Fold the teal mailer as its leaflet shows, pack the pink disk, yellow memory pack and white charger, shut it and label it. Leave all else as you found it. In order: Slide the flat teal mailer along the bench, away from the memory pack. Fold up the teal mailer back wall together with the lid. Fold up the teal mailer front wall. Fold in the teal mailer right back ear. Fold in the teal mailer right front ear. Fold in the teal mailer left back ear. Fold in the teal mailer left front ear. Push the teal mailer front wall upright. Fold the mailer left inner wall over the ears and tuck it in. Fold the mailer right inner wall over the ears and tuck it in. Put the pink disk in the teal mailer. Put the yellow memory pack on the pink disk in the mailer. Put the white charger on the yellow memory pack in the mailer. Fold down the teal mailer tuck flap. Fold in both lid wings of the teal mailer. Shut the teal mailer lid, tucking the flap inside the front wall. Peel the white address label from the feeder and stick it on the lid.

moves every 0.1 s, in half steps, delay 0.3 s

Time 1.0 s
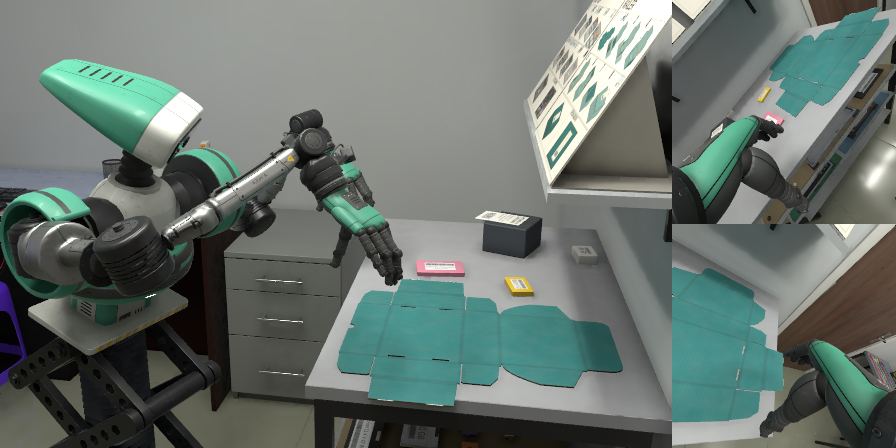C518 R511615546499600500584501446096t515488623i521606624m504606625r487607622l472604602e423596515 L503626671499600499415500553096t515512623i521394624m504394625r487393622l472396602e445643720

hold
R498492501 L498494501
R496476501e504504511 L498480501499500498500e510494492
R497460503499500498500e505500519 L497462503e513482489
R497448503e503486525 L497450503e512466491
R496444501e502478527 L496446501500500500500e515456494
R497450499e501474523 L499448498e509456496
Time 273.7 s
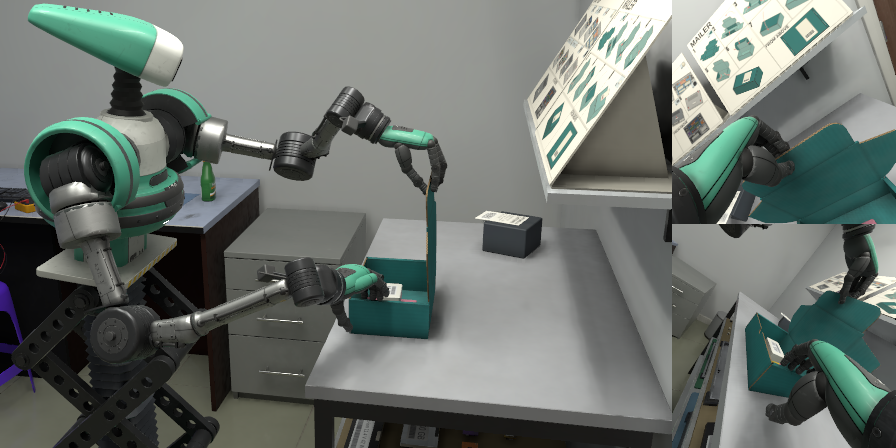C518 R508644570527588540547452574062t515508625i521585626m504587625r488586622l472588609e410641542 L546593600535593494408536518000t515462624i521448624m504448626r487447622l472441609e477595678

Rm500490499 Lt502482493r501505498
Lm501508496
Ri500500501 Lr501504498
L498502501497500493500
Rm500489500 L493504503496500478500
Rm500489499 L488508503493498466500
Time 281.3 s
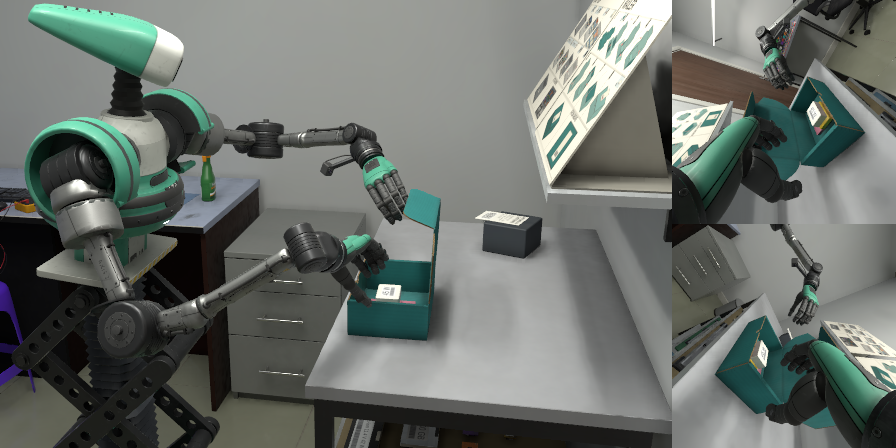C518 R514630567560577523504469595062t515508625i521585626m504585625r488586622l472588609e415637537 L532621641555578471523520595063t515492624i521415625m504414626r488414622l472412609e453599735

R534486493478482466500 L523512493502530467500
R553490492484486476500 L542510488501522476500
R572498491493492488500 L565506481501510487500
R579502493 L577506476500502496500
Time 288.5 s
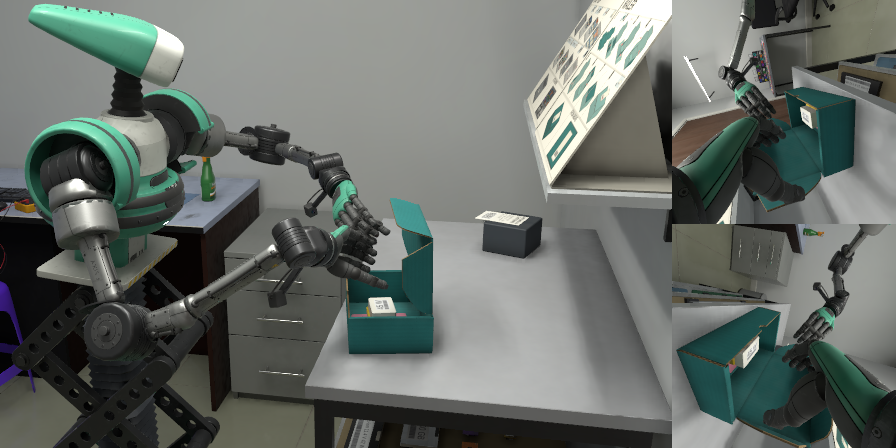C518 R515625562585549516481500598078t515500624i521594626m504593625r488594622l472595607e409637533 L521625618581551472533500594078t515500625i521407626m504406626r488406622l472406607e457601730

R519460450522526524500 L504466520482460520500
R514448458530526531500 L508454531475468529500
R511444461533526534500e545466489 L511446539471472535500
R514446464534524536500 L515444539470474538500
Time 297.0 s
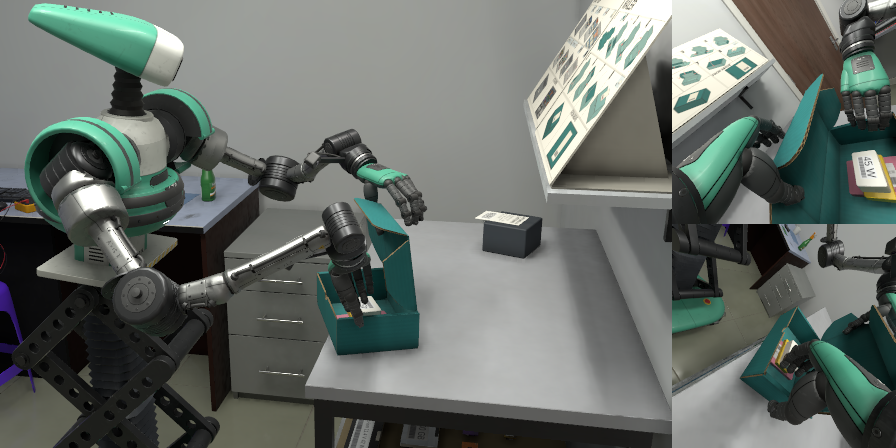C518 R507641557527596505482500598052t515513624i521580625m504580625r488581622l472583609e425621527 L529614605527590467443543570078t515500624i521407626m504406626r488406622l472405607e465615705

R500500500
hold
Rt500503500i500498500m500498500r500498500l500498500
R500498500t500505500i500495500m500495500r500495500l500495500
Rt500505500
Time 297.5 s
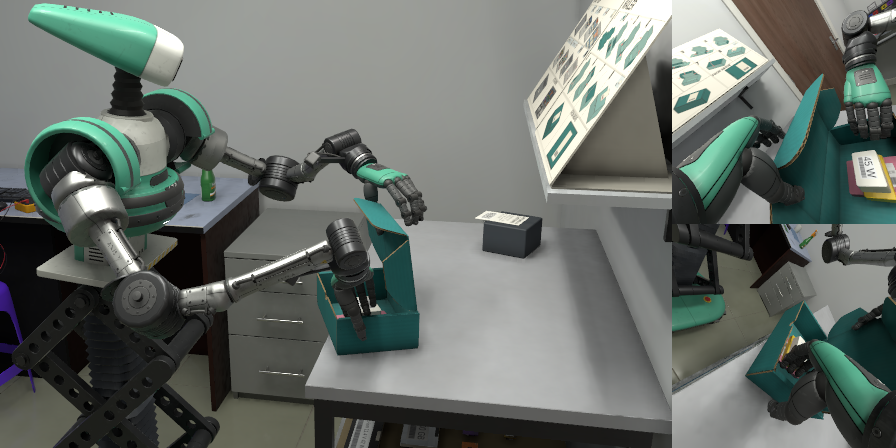C518 R508646557527596505482500598052t515513624i521580625m504580625r488581622l472583609e425622528 L529614605527590467443543570078t515500624i521407626m504406626r488406622l472405607e465615705

Rt500505500i500495500m500495500r500495500l500495500
Rt500504500i500495500m500495500r500495500l500495500
Rt500504500i500495500m500495500r500495500l500495500
Rt500503500i500495500m500495500r500495500l500495500
Rt500504500i500495500m500495500r500495500l500495500
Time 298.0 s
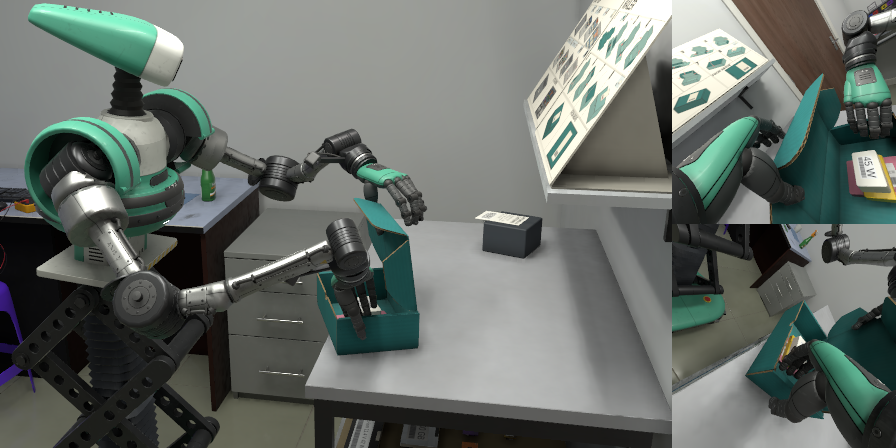C518 R508646557527596505482500598040t515519624i521575625m504574625r488575622l472577609e425622528 L529614605527590467443543570078t515500624i521407626m504406626r488406622l472405607e465615705

Rt500504500i500495500m500495500r500495500l500495500
Rt500504500i500495500m500495500r500495500l500495500
Rt500504500i500495500m500495500r500495500l500495500
Rt500504500i500495500m500495500r500495500l500495500
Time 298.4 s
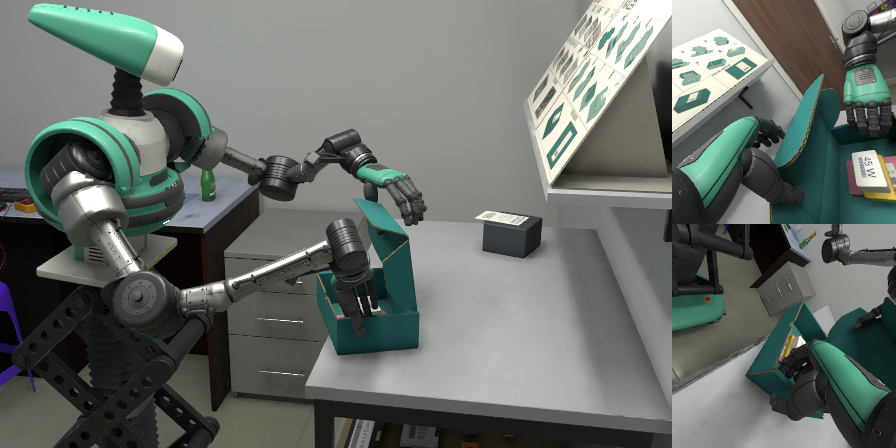C518 R508646557527596505482500598030t515523624i521568625m504568625r488569622l472571609e425622528 L529614605527590467443543570078t515500624i521407626m504406626r488406622l472405607e465615705

Rt500504500i500495500m500495500r500495500l501495500
Rt500504500i500495500m500495500r500495500l501494500 Lt500499501
Rt500505500i500495500m500495500r500495500l500495500
Rt500505500i500496500m500496500
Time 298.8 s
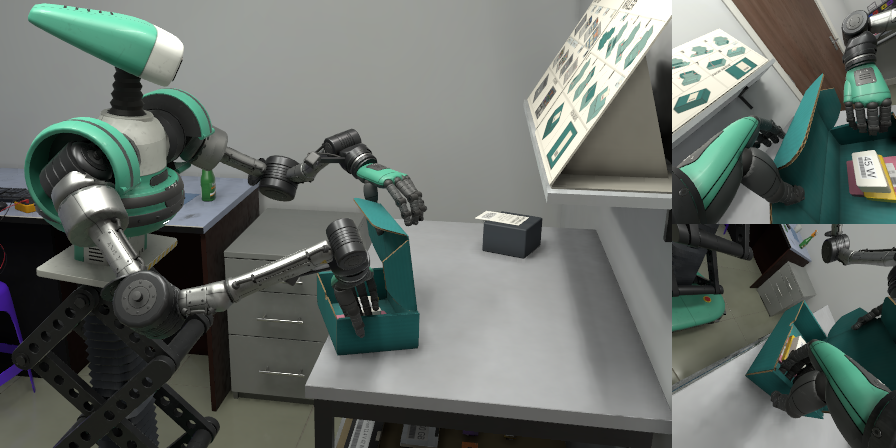C518 R508646557527596505482500598021t515527624i521563625m504563625r488563622l472565609e425622528 L529614605527590467443543570078t515500624i521407626m504406626r488406622l472405607e465615705

Rt500505500 Lt500499500
Rt500505500
Rt500504499i500497499r500496500l500496500
Rt501513495i499492497m500496498r500494500l500494500
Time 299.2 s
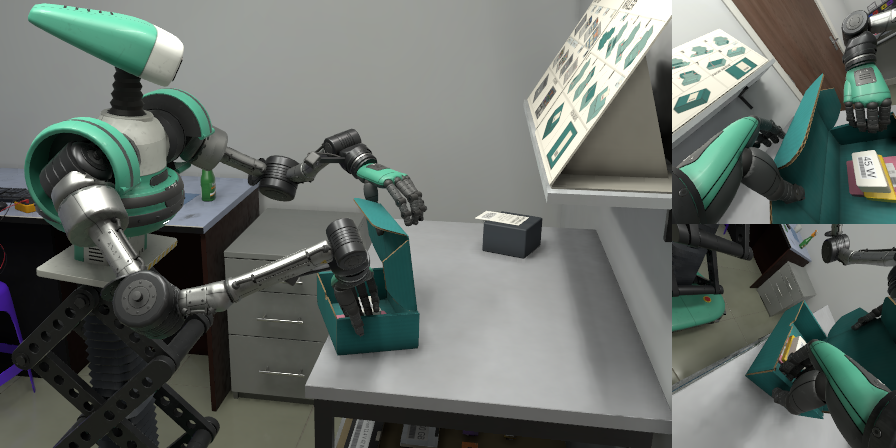C518 R508646557527596505482500598009t515533624i521557626m504557625r488557622l472559609e425622528 L529614605527590467443543570078t515499625i521407626m504406626r488406622l472405607e465615705

Rt502520492i499489495m500494497
Rt501517493i499491496r500496498l501497500 Lt500500499
Rt501517494i500491497r500495498l501498500
Rt502518494 Lt499501499
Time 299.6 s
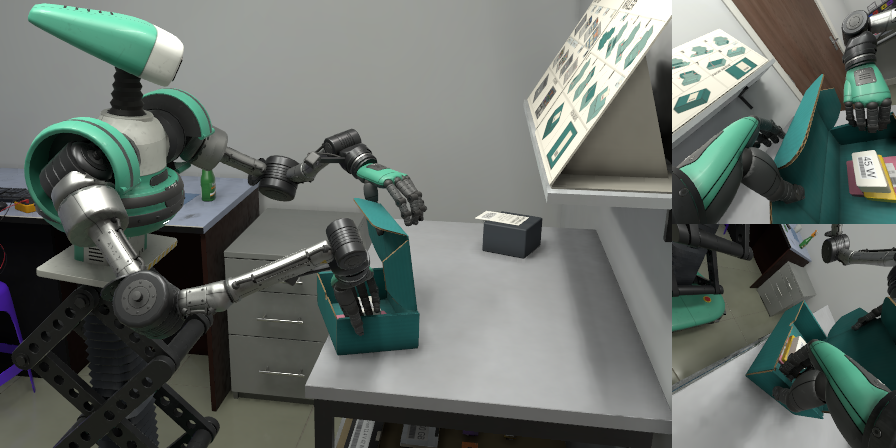C518 R508646557527596505482500598006t515535624i521555625m504556625r488555623l472555609e425622528 L529614605527590467443543570078t515499625i521407626m504406626r488406622l472405607e465615705

Rt502519493i500490497m501495498r501496498
Rt502518493r501495498
Rt501516495i499492497 Lt500500501
Rt501513496i499493498m500497499r500496498 L495498504t500497501r500503500l500502501
Rt501512496i499494498 L485496510t500492501i500502500m500501500
Rt500511497i499495498 L476492516t501483500i500506501m500503500
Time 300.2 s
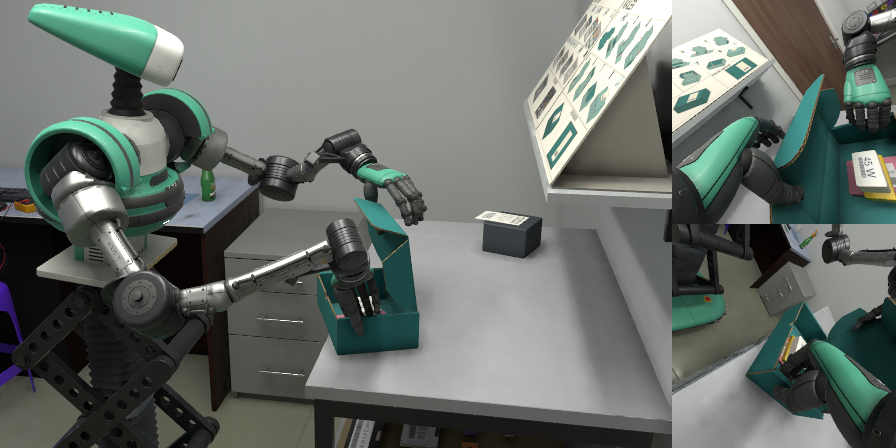C518 R508646557527596505482500598005t516535624i521555625m505555625r487554622l473552609e425622528 L529614605527590467443543570078t515500624i521407626m504406626r488406622l472405607e465615705

Rt500509497m500498499r501497499 L475484518t501475498i500512500m501507499
Rt500508497i500496498 L480470521t500504500i500499500m501500500
Rt500508498 L485448523t499513500i500497499m501500500
Rt501510497 L484436530503500501500m500498500
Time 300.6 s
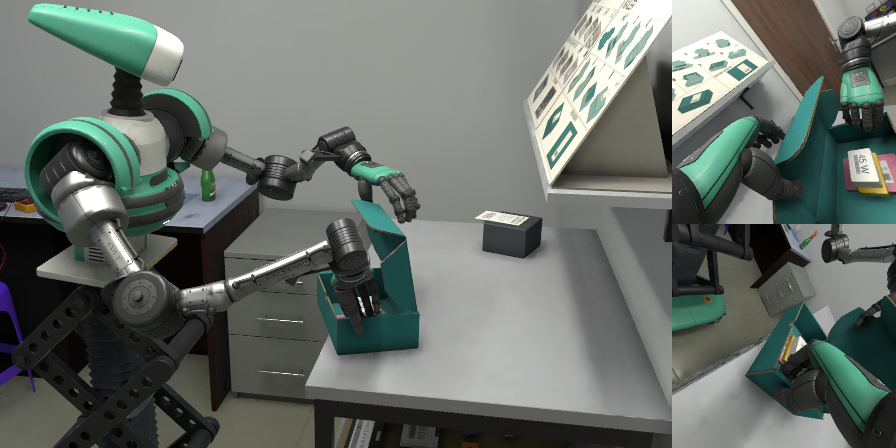C518 R508646557527596505482500598005t515534624i521555625m504555625r487554622l473552609e425622528 L526613607527590467443543570064t515489625i521410626m504408626r488409622l473407608e464616708

Rt501513496i500494498m500497499 L476438537
Rt501514496i499493498r501496498 L462452545
Rm500496499 L444470559
L432498557506504500500
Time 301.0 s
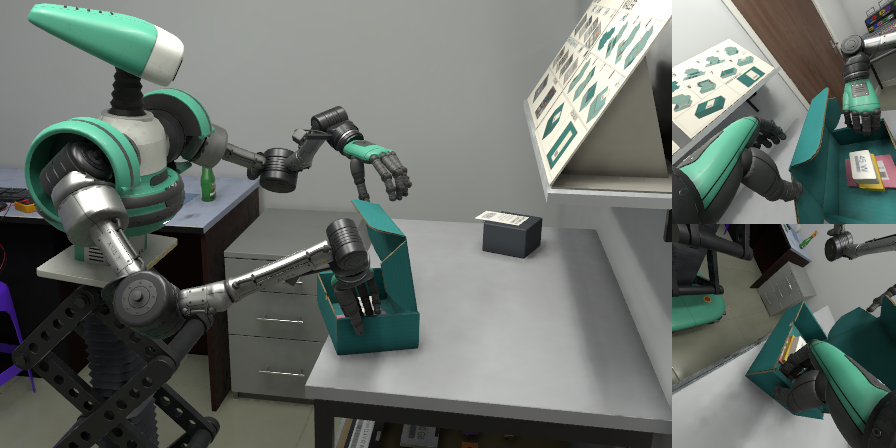C518 R508646557527596505482500598005t515535624i521555625m504555625r487555622l473552609e425622528 L521600614527591467443542570072t515497625i521410625m504409625r488409622l473407608e464610713

Rt501512497i500494498m500497499 L429534539514512499500
Rt500510497i500496498m500498499r500497499 L430562519521520498500
Rt500508498i500497499 L431578506527524498500
Rt500506498i500498499m500499499r500498499 L438584494529524497500
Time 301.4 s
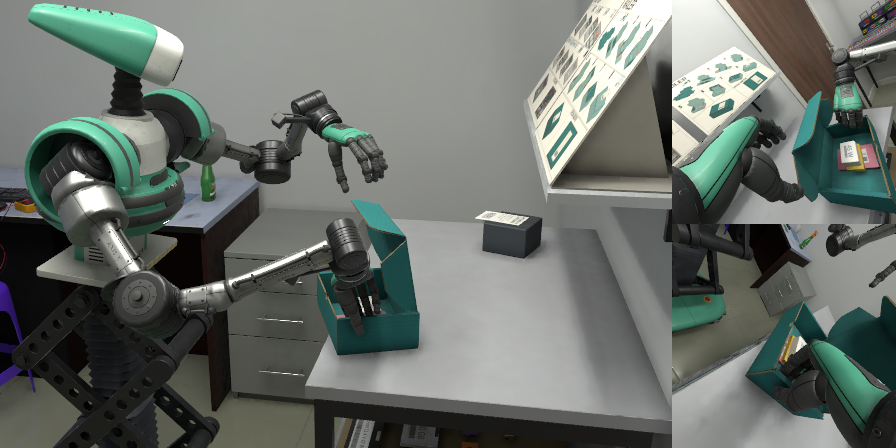C518 R508646557527596505482500598005t515535624i520555625m504555625r488554622l473552609e425622528 L510597624527591469444541572073t515497625i521410625m504409625r488409622l473407608e459609722

Rt500505498r500497499 L449584486529524497500
Rt500504498 L469578476528526495500
Rt500506498 L497570458528526495500
Rt501510497i500496498m500498499 L516562447528524495500
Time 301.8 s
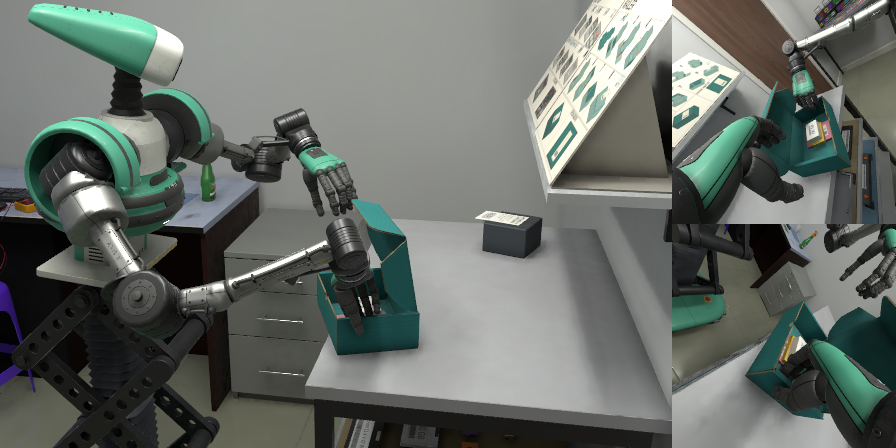C518 R508646557527596505482500598006t515534624i521555625m504555625r487555622l473552609e425622528 L495617625525596485461524589073t515497625i521410625m504409625r488409622l473407608e453611728

Rt501515496i499494498m500497499r501496498 L521562444526522496500
Rt501517495i499492498m500496499 L519558456521518498500
L510552477510510498500
Rt501514495m501496498 L504548494
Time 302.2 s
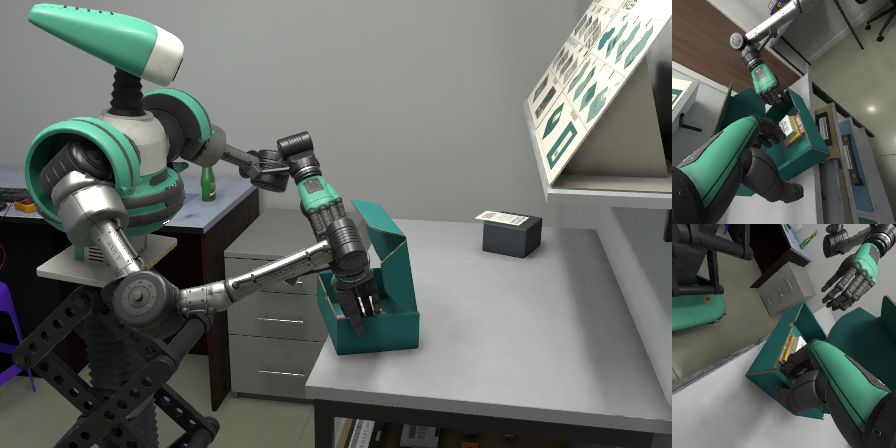C518 R508646557527596505482500598005t515535624i521555625m504555625r487554622l473552609e425622528 L496632615527596501479505598073t515497625i521410625m504409625r488409622l473407608e461615715

Rt501511497i500494498m501497499 L501548502
Rt500508498i500496498m500498499r500497498 L501538502
Rt500506498i500497498m500499499 L502518499
Rt500505498i500498499r500498499 L500504500
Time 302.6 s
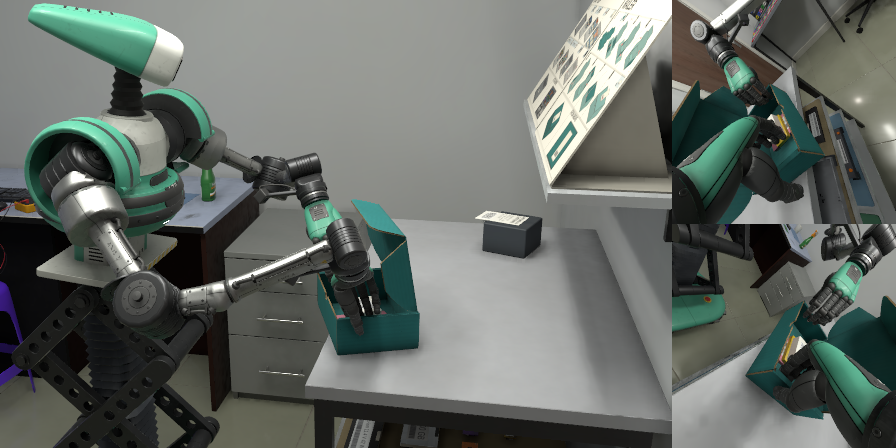C518 R508646557527596505482500598005t515535624i521555626m504555625r488554622l473552609e425622528 L498643613527596505484500599073t515497625i521410625m504409625r488409622l473407608e460618712

Rt500504499i500499500r500499499
Rt500507498i500497499
Rt501511497i500495498m500497499r501498499
Rt501512496i500494498 Lt500499500i500503500m500502500r500502500l500502501
Lt500496500i500505500m500505500r500505500l500505501
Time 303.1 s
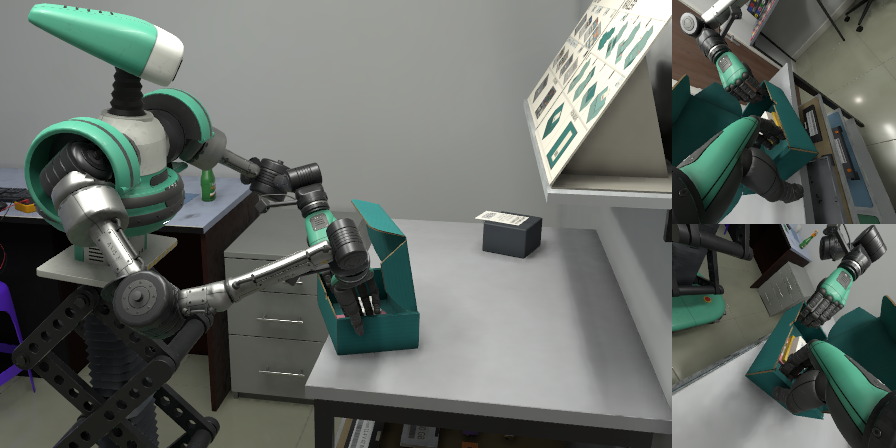C518 R508646557527596505482500598006t515534624i521555625m504555625r487555621l473552609e425622528 L498645613527596504483500599073t515497625i521410625m504409625r488409622l473407608e459619713

Li500505500
Rt500511497 Li500505500m500505500r500505500l500505500
Rt500510497 Lt500497500i500505500m500505500r500505500l500505500
Rr500498499 Lt500497500i500505500m500505500r500505500l500505500
Ri499495498 Lt500497500i500505500m500505500r500505500l500505500
Rt500509497 Lt500497500i500505500m500505500r500505500l500505500
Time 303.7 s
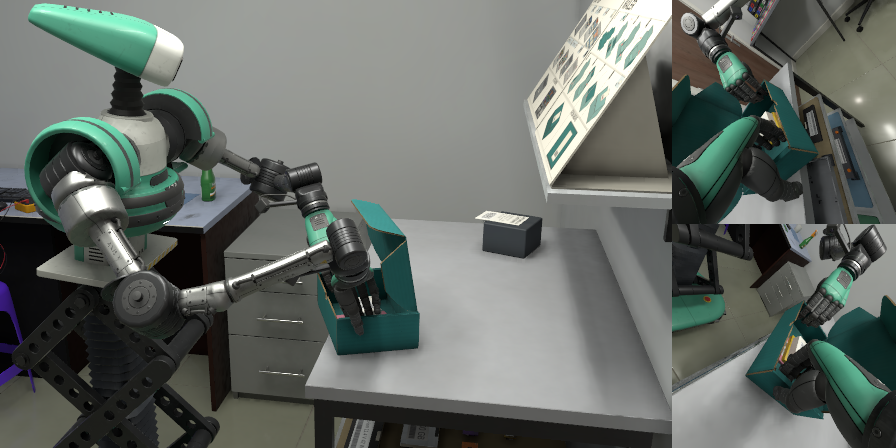C518 R508646557527596505482500598005t515535624i522555626m504555625r488555622l473552609e425622528 L498645613527596504483500599064t515494625i521415625m504414625r488414622l473413609e459619713

Lt500496500i500505500m500505500r500505500l500505500
Lt500496500i500505500m500505500r500505500l500505500
Rt501510497 Lt500496500i500505500m500505500r500505500l500505500
Rt501511497 Lt500495500i500505500m500505500r500505500l500505500
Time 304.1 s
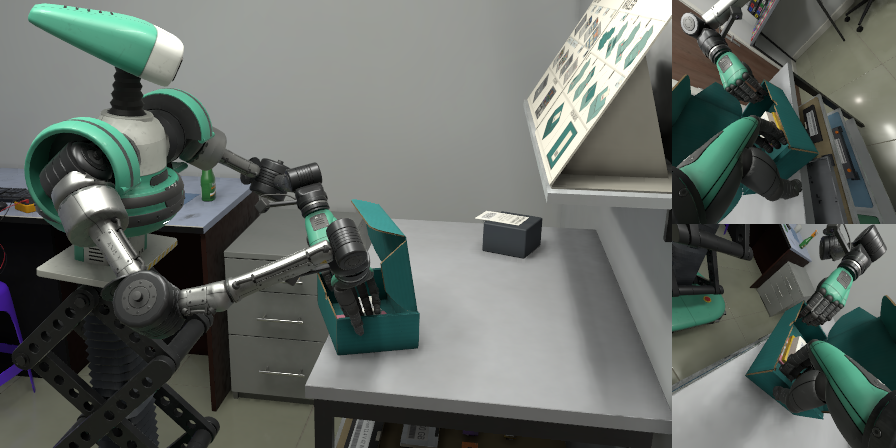C518 R508646557527596505482500598006t515534624i521555625m504555625r488555621l473552609e425622528 L498645613527596504483500599054t515490625i521422625m504421625r488421622l473421609e459619713

Rt501512497m500497499 Lt500495500i500505500m500505500r500505500l500505500
Ri500494498 Lt500495500i500505500m500505500r500505500l500505500
Rt501511497 Lt500495500i500505500m500505500r500505500l500505500
Lt500494500i500505500m499505500r500505500l499505500
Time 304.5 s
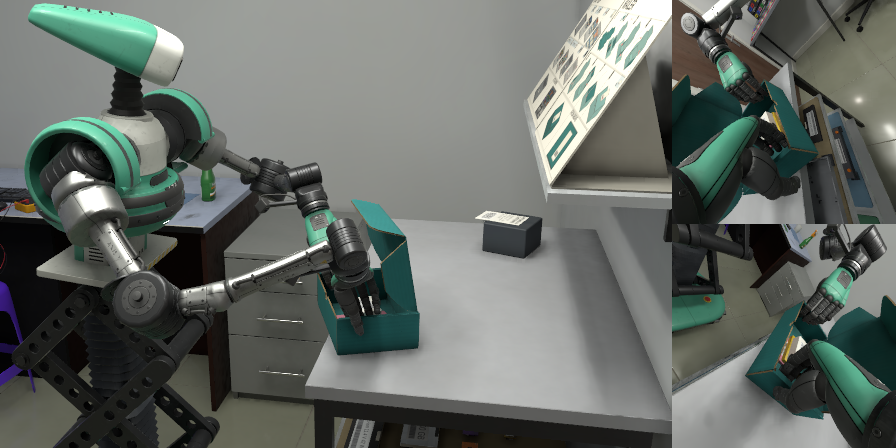C518 R508646557527596505482500598005t515534624i521555625m504555625r488555621l473552609e425622528 L498645613527596504483500599042t515485625i521428625m504427625r488427622l473427609e459619713

Rt500508498i499496499r500499499 Lt500494500i500505500m499505500r500505500l499505500
Rt500507498 Lt500494500i500505500m500505500r500505500l500505500
Rt500506498i499497499m500498499 Lt500494500i500505500m500505500r500505500l500505500
Rt500505498r501500500 Lt500494500i500505500m500505500r500505500l500505500
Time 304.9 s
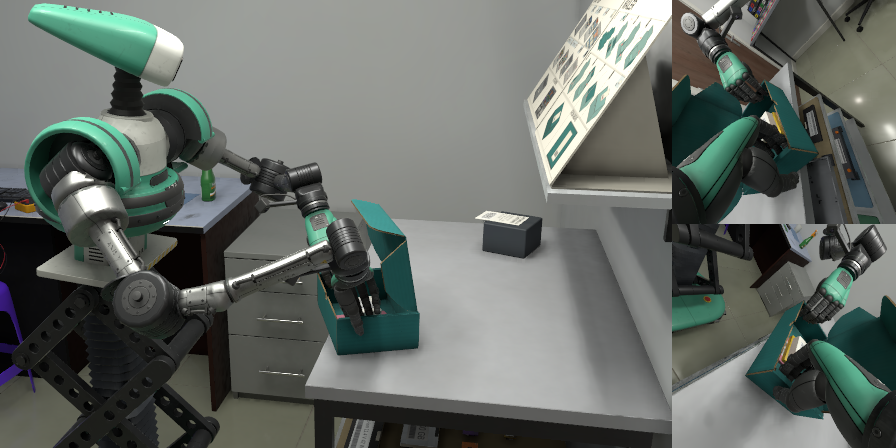C518 R508646557527596505482500598005t515535624i521555625m504555625r488555621l473552609e425622528 L498645613527596504483500599030t515479625i521434625m504433625r488433622l472433609e459619713

Rt500504499i500498499 Lt500494500i501505500m500505500r500505500l500505500
Rt500505499 Lt500494500i501505500m500505500r500505500
Rt501508498i500496499 Lt500494500i500501500m500504500
Rt501509498r499500500 Lt500494500m500500499
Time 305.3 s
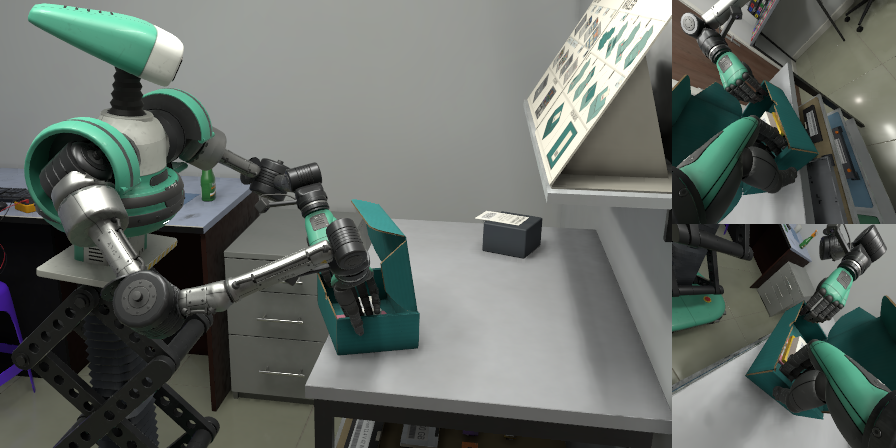C518 R508646557527596505482500598006t515534624i520555626m503555625r488555621l473552609e425622528 L498645613527596504483500599017t515472625i521440625m504439625r488439622l472439609e459619713

Rt501508498m501497499 Lt500497499i499503499m500501499l500504500
Rt500507498 Lt501492497i500507498m500503499r500502499l500505500
Rt500505499i500496499m501498499 Lt501487495i500510497m500505499r500503499
Rt500504499i500497499m500498499 Lt502483493i500511496m501506498
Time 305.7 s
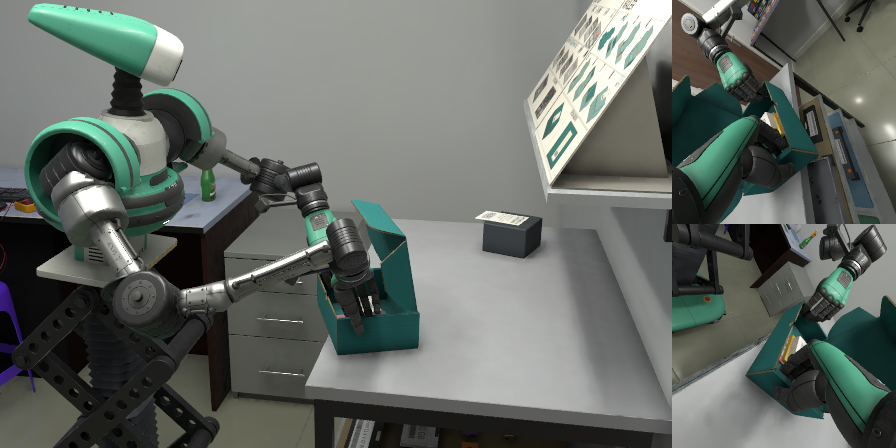C518 R508646557527596505482500598006t515535624i521556626m503556626r488556621l473552609e425622528 L498645612527596504483500599009t515465625i521441626m504442625r488442622l473442609e459619713

Rt500503499 Lt502483493i499511496r500503499
Rt500502499i500498499 Li499511496m501506497r500503499l500501500
hold
Rt500503499 Lt501484494r500504499
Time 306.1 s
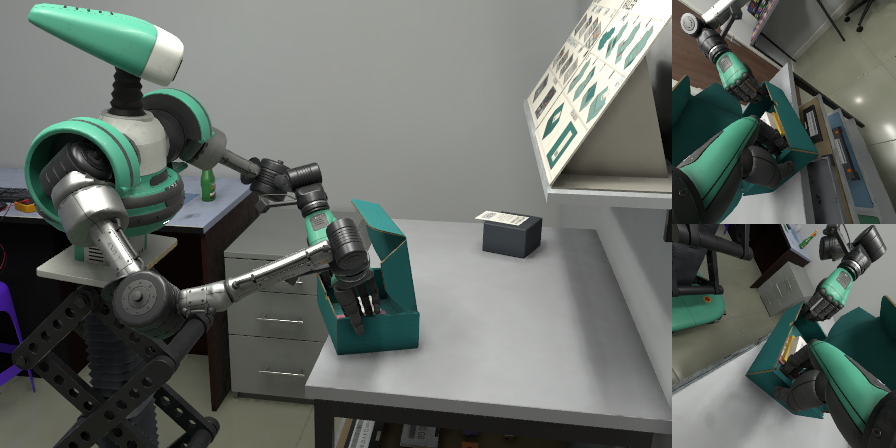C518 R508646557527596505482500598006t515534625i521556626m504556626r487556621l473552609e425622528 L498645613527596504483500599005t516463623i522443625m504443625r488443622l473446609e459619713

Rt501506499i500496499m500497499
R500500500t501509497i500494498m500496498 L503498501
R506500509500506500500 L517498510500506500500t501485495
R509500518500512500500t501507498i499495498 L534498521500512500500
R511498523500516500500 L545498527500516500500t501485495i499510497m500505498
R512498525499516498500t501509498i499495498 L547500527500516500500t501485495i499509497
R512498525501516497500t501510497i500494498r500499500 L544500526500516500500t501486495i499508497
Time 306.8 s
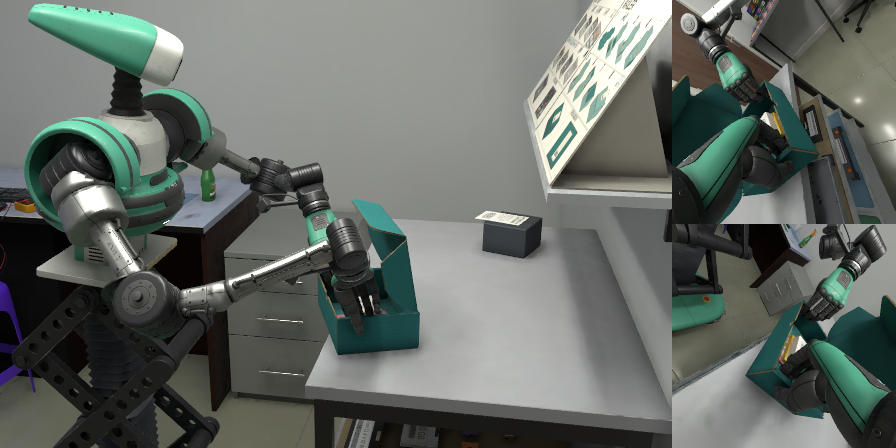C518 R508646558527596504485500599006t515535624i522555626m504555625r487556621l473552609e425623529 L500645614527596503487500599005t515464624i521444625m505444625r487444622l473447609e459617714

R512498525502516499500i500495498 L544500526500516500500t501487496m500503499
R512498525500516500500 L546500525500516500500t501488496i500507497
R515498526500518500500 L548500524502516499500t501489497i500506498
R515498526500518500500t500509498 L548500524502516499500
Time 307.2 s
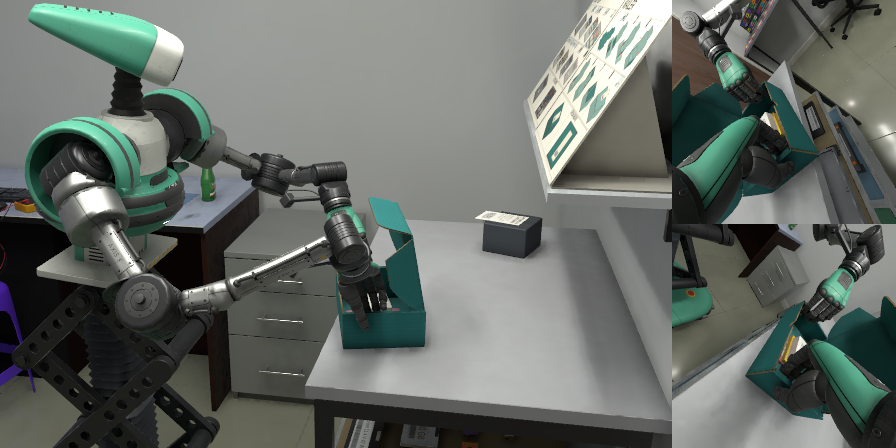C518 R511646563528596501497500600006t515534624i521555625m504555625r487556621l473552609e425625531 L510645619527596500499500600005t515464624i521445625m504444625r487444622l473447609e460615716

R513500527500516500500 L547500522499516498500
R513500527500516500500 L547500522499516498500t500489497m500502499
R513498527500516500500i500496499r500499500 L545500521500516500500t500490497i499505498
R509498518t501508497m500498499 L529500514500510500500t500491497
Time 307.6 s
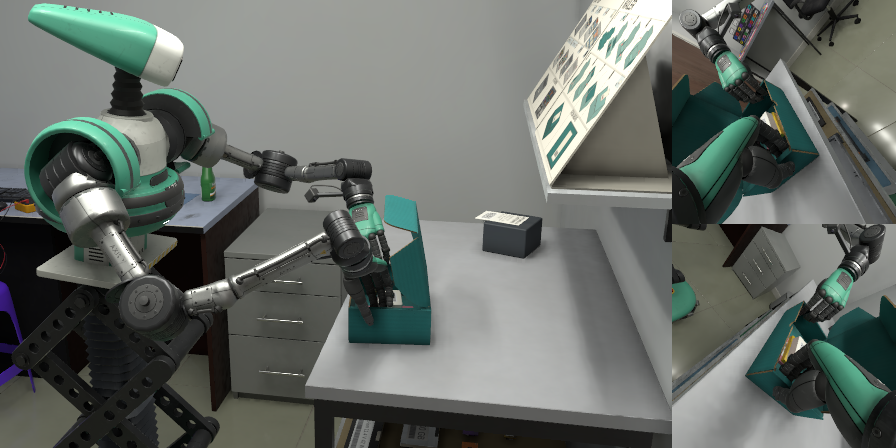C518 R514646569527596497510500600006t515534625i521555625m504555625r487555621l473552609e426626533 L520645625527596497512500599005t515465624i521445625m504444625r487444622l473447609e462613714

R503500507t500507498i500497499 L510500505t500492497i499504498
Rt500506498
Lt501489496i500505498
Rt500507498 L500500500t501485495i500507498m500503499r501503499
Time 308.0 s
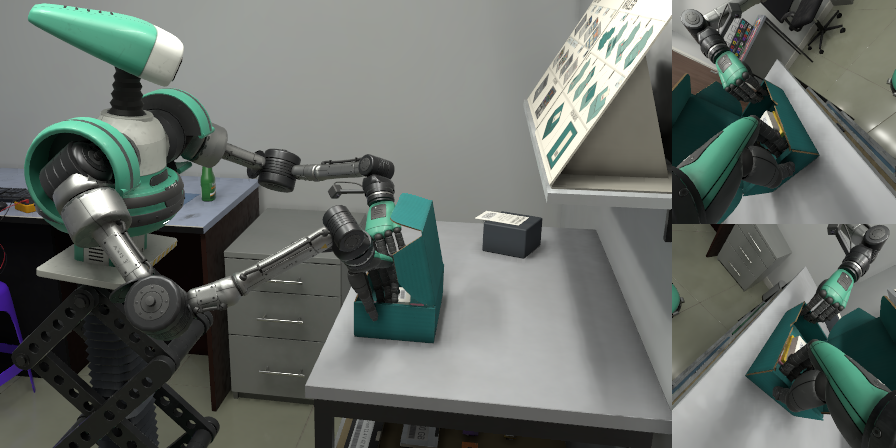C518 R516646573527596495518500598006t515534625i521555626m504555625r487555622l473552609e427626535 L527645628527596494521500598006t515465624i521445625m504444625r487444622l473447609e464612712

Rt501508498i499496499 Lt501492498i500503499m500501499r500502499
R500504500t501509498r500499500 L500498500t500499500i499500500m500501500r500501500
R500506500500502500500 Lt500501500i499499500m500499500r500499500l500499500
R500508500 L500498500t500502500i500498500m500498500r500498500l500498500
R500508500500500500500t501507498i500497499 L500484500t500502500i500498500m500497500r500497500l500497500
R500508500t501506498m501499500 L499454503t500503500i500497500m500497500r500497500l500496500
